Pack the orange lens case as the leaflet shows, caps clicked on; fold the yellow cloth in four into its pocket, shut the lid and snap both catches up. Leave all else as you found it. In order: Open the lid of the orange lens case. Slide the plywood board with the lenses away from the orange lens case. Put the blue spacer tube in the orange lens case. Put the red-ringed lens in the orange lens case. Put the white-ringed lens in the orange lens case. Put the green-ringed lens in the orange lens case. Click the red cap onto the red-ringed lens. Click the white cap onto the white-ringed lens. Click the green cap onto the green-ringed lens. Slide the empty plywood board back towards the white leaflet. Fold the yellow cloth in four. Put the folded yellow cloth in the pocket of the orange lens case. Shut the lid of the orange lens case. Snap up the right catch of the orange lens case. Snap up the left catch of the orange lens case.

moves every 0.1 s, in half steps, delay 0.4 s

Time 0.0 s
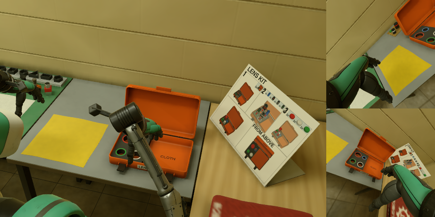C538 R495676430500600501540500591096t515488623i521606624m504606625r487607622l472604602e523681353 L396685484500600501460501408096t515512623i521394624m504394625r487393622l472396602e342704434

hold
B501500501
B505498502
B511496504
B516494507
B521493509
B526492511
B530491513
B534489514
B537488515
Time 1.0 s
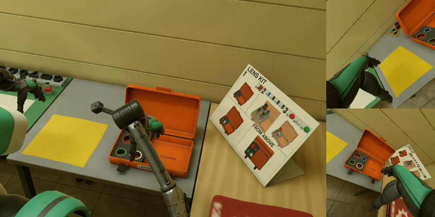C538 R497676435500600501539499592096t515488623i521606624m504606625r487607622l472604602e528681360 L397685487500600501462501408096t515512623i521394624m504394625r487393622l472396602e344704437

L503500501 B539487516
B540487518
B542487518
B542487518
B541487517
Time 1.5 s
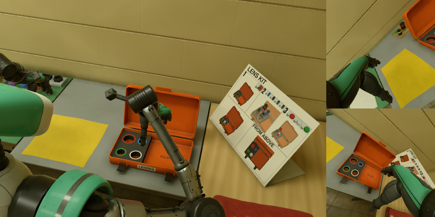C538 R504676453500600501534500594096t515488623i521606624m504606625r487607622l472604602e539681381 L402685501500600501466501406096t515512623i521394624m504394625r487393622l472396602e352704448

B539487517
B538487516
B535488515
R500498498 B531490513
B527492511
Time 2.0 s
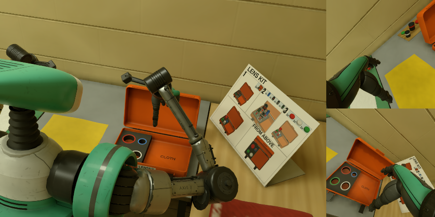C538 R511676475500600500529500596096t515488623i521606624m504606625r487607622l472604602e549681402 L406685516500600501472501404096t515512623i521394624m504394625r487393622l472396602e358704460

B522493509
B517494507
B512496505
B507498503
hold
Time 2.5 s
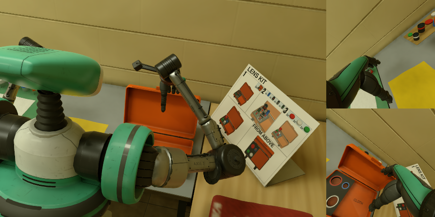C538 R516676495499600500524500597096t515488623i521606624m504606625r487607622l472604602e559681426 L409685531500600501477501403096t515512623i521394624m504394625r487393622l472396602e365704473

hold
hold
hold
hold
hold
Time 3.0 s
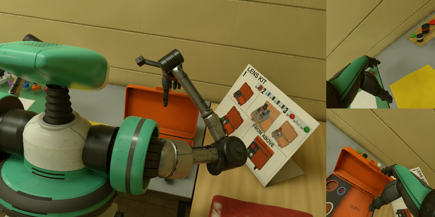C538 R518676500499600500522500597096t515488623i521606624m504606625r487607622l472604602e560681430 L410685535500600501478501402096t515512623i521394624m504394625r487393622l472396602e366704475

hold
hold
E497506
E490519
E484531
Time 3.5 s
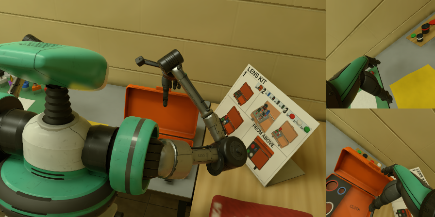C538 R517676500500600500522500597096t515488623i521606624m504606625r487607622l472604602e560681430 L410685534500600501478501402096t515512623i521394624m504394625r487393622l472396602e366704475

E484529
hold
hold
hold
hold
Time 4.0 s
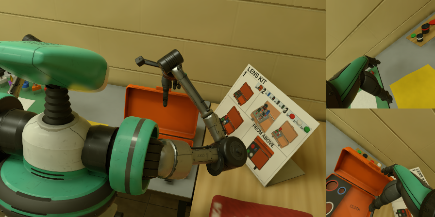C538 R517676500500600500522500597096t515488623i521606624m504606625r487607622l472604602e560681430 L410685534500600501478501402096t515512623i521394624m504394625r487393622l472396602e366704475

hold
hold
R524494515e513480487 L531494491500506500500t500499500i500501500m500501500r500501500l500501500e496486511
R553488533e524462478 L561488481498512500500t500494501i500506501m500507500r500507500l500505503e493468524
R575484546e520464481 L588482473497516503500t500491501i500507501m500506500r500508500e499454537
R584484552 L599480468496518501500t500489503i500509502r500509500l500507504e506446544
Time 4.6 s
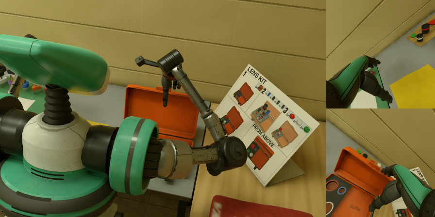C538 R517676500500600500522500597096t515488623i521606624m504606625r487607622l472604602e560681430 L410685534500600501478501402096t515512623i521394624m504394625r487393622l472396602e366704475

R585486556 L605480467496518501500t500497500i500502500m500502500r500501500l500499500e515440546
R584490560t500501500r500499500l500499500 L605480467496518501500t500494500i500506500m500507500r500505500l500502501e523438544
R579500565i500499500m500499500 L605480467496520501500t500493499i500509499m500512500r500509500l501505502e531434544
R574514569i500498501m500498500r500498500l500499501 L605480467496520499500t500491499i500511500m500512500r500512500l501511504e536432541
R565532573502498500500 L607480466494520499500t500490500i500511500m500512500r500512500l500510503e544430537
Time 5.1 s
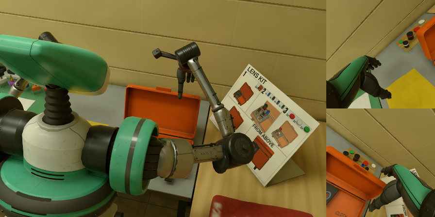C538 R533673510499600500522500597096t515488623i521606624m504606625r487607622l472604602e564675427 L429682528499600499467498406086t515502625i521403626m504400625r488402622l472402606e366695482

R555542577t500501501m500498500r500498500l500499501 L607478466496520499500t500490500i500506500m500512500r500511500l500508501e549424532
R545554576501498498500r500499500 L607480466496518499500t500491500i500504500m500505500r500505500l500505500e556426526
R537560576501498498500t500502501i500499500m500498500r500499500 L603480467496518499500t500497500i500505500m500505500r500505500l500504500e568444519
R532564575501496498500 L588482473498516499500t500498500i500505500m500503500r500503500l500505500
R532564573i500499500 L569486477498512499500t500499500i500502500m500501500r500503500l500505500
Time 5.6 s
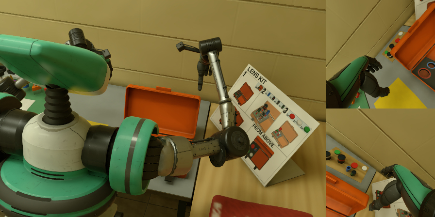C538 R553677530499600500521500598096t515489623i521604625m504604625r488604622l472603603e560674435 L459676519496600495449494414057t515489625i521418626m504418625r488418622l472414609e378674494

R526556564501498498500 L538492487500508500500t501484497i500507499m500505499
R518544551 L513496495500504500500t500498500i500502500m500501500
R509524529 Lt501487498i500509499m500505499
R503508512 Lt499507501i500498500m500499500
hold
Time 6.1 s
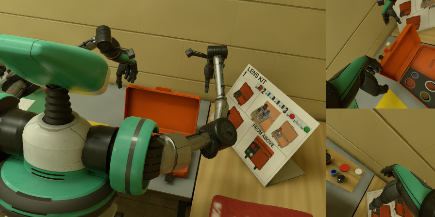C538 R562693548499600499519501598096t515491624i521602625m504602625r488603622l472602603e552675446 L479673513494600493439491421044t515481624i521423625m504423625r488423622l473421609e392665497

Lt499508501
hold
Re511486493
Re520472487
Re521464487
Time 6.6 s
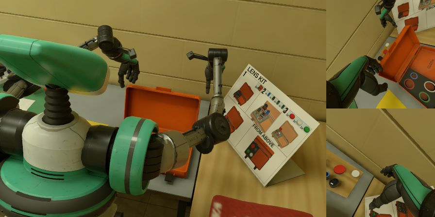C538 R563697552500600500519500598096t515491624i521602625m504602625r488603622l472602603e550674449 L479672513494600493439491421043t515482624i521425625m504424625r488423622l473421609e393665497

Re518466488
Re516466490
Re514466490
Re512464491 L500498500
R500498500500498502500e508464492
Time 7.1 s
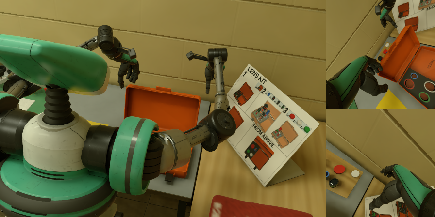C538 R563696552501600500519500598096t515491624i521602625m504602625r488603622l472602603e554668446 L479672513494600493439491421043t515482624i521424625m504424625r488423622l473421609e393665497

Re505464497
R500500498e505464495
Re504466493
hold
hold
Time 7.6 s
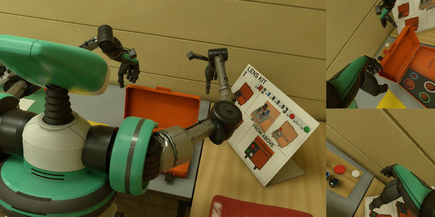C538 R563697552500600500518500598096t515491624i521602625m504602625r488603622l472602603e556661445 L479672513494600493439491421043t515482624i521424625m504424625r488423622l473421609e393665497

hold
L528500506
L556500511e539472499
L579500514e549446499
L589500518t500499500r500501500l500501500e560442494
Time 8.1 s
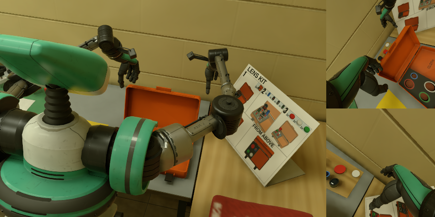C538 R563697552500600500518500598096t515491624i521602625m504602625r488603622l472602603e557654444 L479672513494600493439491421043t515482624i521424625m504424625r488423622l473421609e393665497

L593500521m500501500e572458485
L595502520t500497500i500502500m500502500r500503500l500503500e581474477
L589514520t500497499i500501500m500500501r500503500e572472475
L576532519501502498500t501492499i500503500m500501500r500505500l500505500e560472477
L547546517t500496500i500503500m500504500r500504500l500504500e528480487
